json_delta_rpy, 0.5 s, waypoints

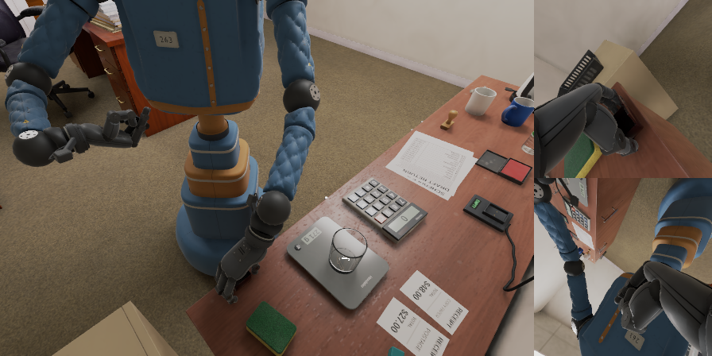R 373 -51 323, -59 63 50, -34 38 -86, 0, tips 23 44 81, 23 47 124, 6 44 75, -13 40 67. L 623 184 18, 8 9 -99, -62 78 2, 63, tips 16 -8 124, 27 -89 125, 6 -85 124, -16 -85 121. Camera 926 261 678, -70 -3 -71, -5 100 0

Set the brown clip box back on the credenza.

{"right": {"position": {"x": 0.1, "y": -0.1, "z": 0.0}, "thumb": {"thumb_x": 0.0, "thumb_y": 0.1, "thumb_z": 0.1}, "index": {"index_x": -0.2, "index_y": -0.6, "index_z": -0.2}, "middle": {"middle_x": 0.0, "middle_y": 0.0, "middle_z": -0.1}, "ring": {"ring_x": 0.1, "ring_y": 0.0, "ring_z": -0.1}}, "left": {"position": {"x": 0.1, "y": -1.3, "z": 26.2}, "rotation": {"roll": 0.1, "pitch": 0.0, "yaw": 0.0}, "grip": 0.67, "thumb": {"thumb_x": 0.7, "thumb_y": 1.6, "thumb_z": 0.0}, "index": {"index_x": 0.2, "index_y": 1.3, "index_z": -0.2}, "middle": {"middle_x": 0.0, "middle_y": -3.2, "middle_z": 0.0}, "ring": {"ring_x": 0.0, "ring_y": -3.4, "ring_z": 0.0}}}
